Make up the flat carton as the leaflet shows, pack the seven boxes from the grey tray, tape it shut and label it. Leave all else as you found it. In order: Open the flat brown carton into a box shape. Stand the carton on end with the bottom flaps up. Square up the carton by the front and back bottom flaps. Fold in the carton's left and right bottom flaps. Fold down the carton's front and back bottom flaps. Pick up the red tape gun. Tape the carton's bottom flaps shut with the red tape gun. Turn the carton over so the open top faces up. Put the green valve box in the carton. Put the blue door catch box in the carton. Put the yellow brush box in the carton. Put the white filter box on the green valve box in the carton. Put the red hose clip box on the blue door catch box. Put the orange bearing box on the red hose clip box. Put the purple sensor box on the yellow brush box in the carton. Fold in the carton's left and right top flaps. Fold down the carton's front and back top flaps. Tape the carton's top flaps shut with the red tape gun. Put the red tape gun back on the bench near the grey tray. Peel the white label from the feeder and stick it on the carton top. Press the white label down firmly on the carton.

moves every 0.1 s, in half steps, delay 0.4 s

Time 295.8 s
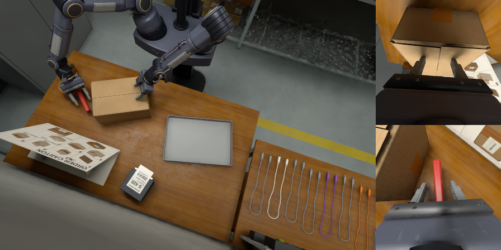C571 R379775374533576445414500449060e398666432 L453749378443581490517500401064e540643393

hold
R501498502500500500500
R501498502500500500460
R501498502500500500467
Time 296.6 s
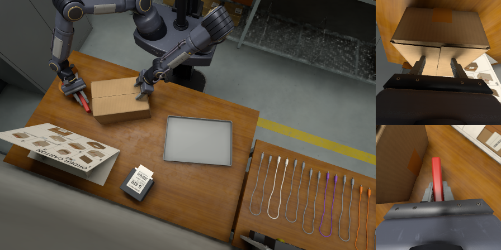C571 R380778374533577445414500449022e397668431 L453749378443581490517500401064e539643393

R501418502
R504400503498500501500
R507398492476502495500
R513406481455504489500
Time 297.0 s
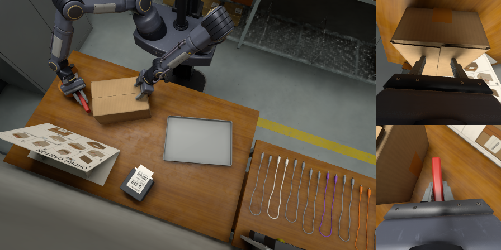C571 R380774373533576444414500449022e397667431 L453749378443582490517500401064e540643393

R512408480444506486500
R512406480444506486500
R513404481444506486500e480500534
R513402481444506486500
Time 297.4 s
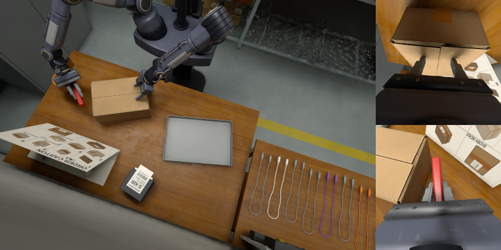C571 R381754372535567435413497450022e401655439 L453749378443581490517500401064e539643393

R511404482444508486500
R510404485444508486500
R510404490444506486500
R513406490444506486500
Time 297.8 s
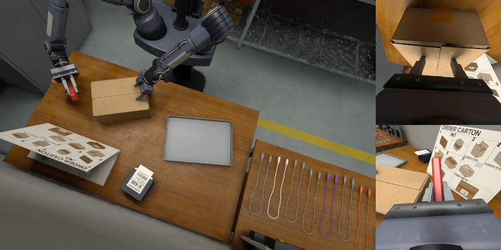C571 R383734367538529412410488458022e395653450 L453749378443582490517500401064e539643392

R517420493444506486500
R521440497443506484500
R535484505444506486500
R544520512449506487500
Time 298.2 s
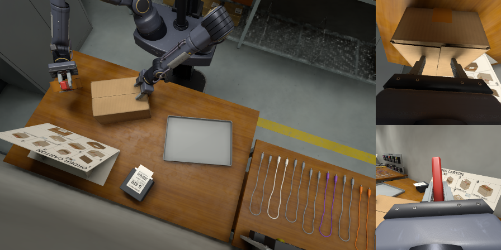C571 R385713364533484407406483469022e390656454 L453749378443582490517500401064e539643392

R532522512470504492500
R512504505490500499500
hold
hold
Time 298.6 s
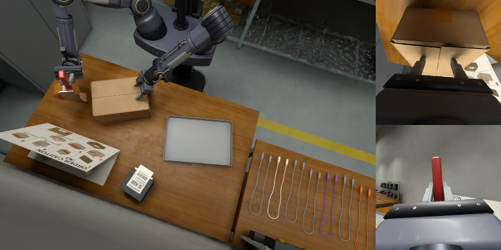C571 R391707364523440424403484483022e383674448 L453749378443582490517500401064e539643392

hold
hold
R505496502
hold
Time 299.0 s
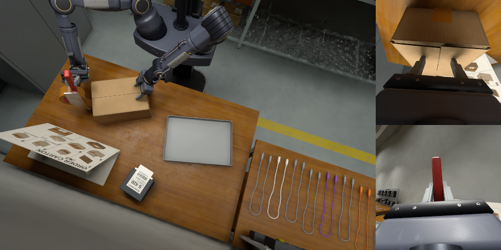C571 R393708365523436426403485483022e382677447 L453749378443582490517500401064e539643392

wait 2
R531494506500500500500
R553494509
R542494506
hold
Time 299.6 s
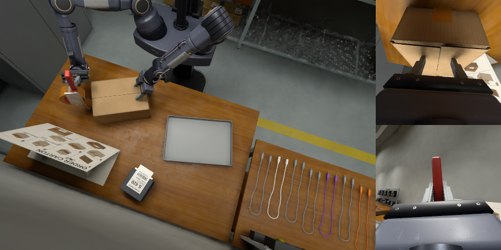C571 R393708365523436426403485483022e382677447 L453749378443582490517500401064e539643392

R507492501
R505488502
R507480501
R507472501
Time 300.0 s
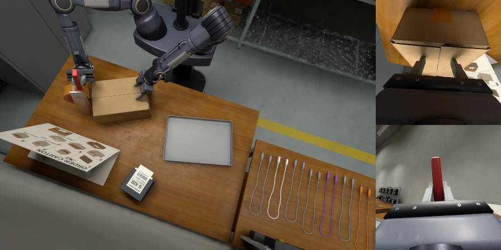C571 R399707366525437426403481484022e383675447 L453749378443582490517500401064e539643392

R507464501
R505460502
R508460502501500493500
R513460502500500496500
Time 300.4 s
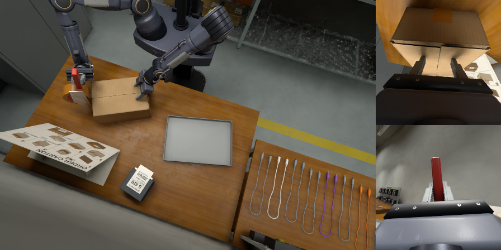C571 R400704366525437426403480484022e384673447 L453749378443582490517500401064e539643393

R514460501
R514462501500498496500
R518466504499498498500
R523472503500498500500
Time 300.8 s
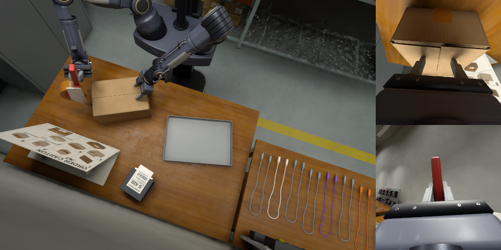C571 R400698366525437426403480484022e385668449 L453749378443582490517500401064e539643393

R535486505499500507500
R555496508499500510500
R570502511499500510500
R577504514499500510500
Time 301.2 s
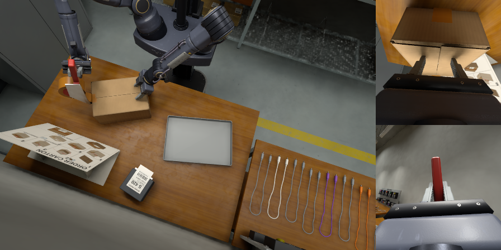C571 R403691367527437427404477484022e387662452 L453749378443582490517500401064e539643392

R584506515498498513500
R584506515498498513500
R583508513498500513500
R579508513498500513500 L502500499500500500520
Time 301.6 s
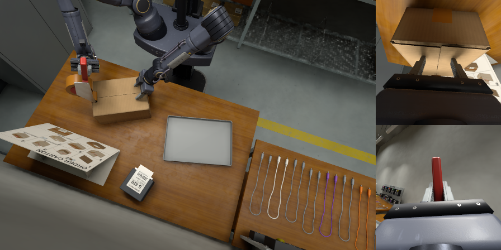C571 R415690368531439427406470485022e389659451 L453749378443582490517500401064e539643392

R569508512499498510500 L503484496
R560506510498498508500 L505466488503500501500
R556506510499500507500 L510472460511498508500
R554508511499500507500 L516488427520498512500e597592423
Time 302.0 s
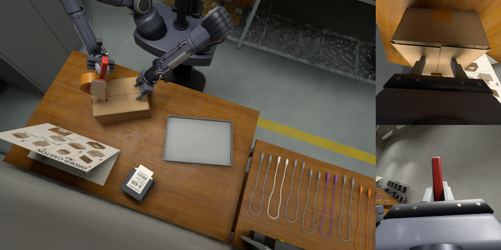C571 R435692372539442429410458485022e393658447 L453749378443581490516500401064e540644392

R553508509499500507500 L521504406525500516500
R552508507499498507500 L521514406524500519500
R552508510498498505500 L518522426519498514500
R550508511498500505500 L512528447513498511500
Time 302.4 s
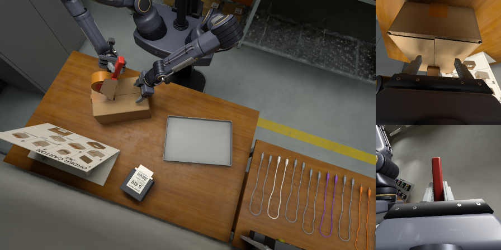C571 R445693374543444429413452486022e394658444 L454744372441580494517506402084e548647388

R552508510498500505500 L504532475506500506500
R557510512498500505500 L502534492
R562510513498500505500 L501520502
R569510512501500506500
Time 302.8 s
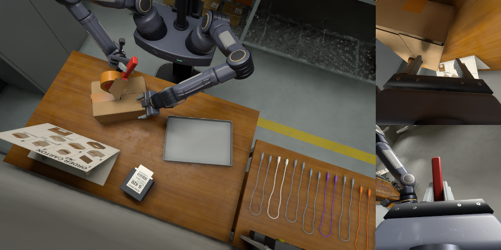C571 R457695375547446430417446486022e397659439 L458748354432573507516524404084e566673374

R570510511500498504500
R571510513500498504500
R573512512500500504500
R571512513500500504500
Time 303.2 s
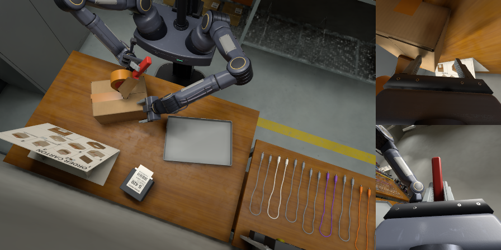C571 R472697378551449431422439487022e401661431 L459752352430571509515527405084e568681371

R569510512500500504500e545522454
R564510512499500503500
R557508512501498502500
R549506509500498500500
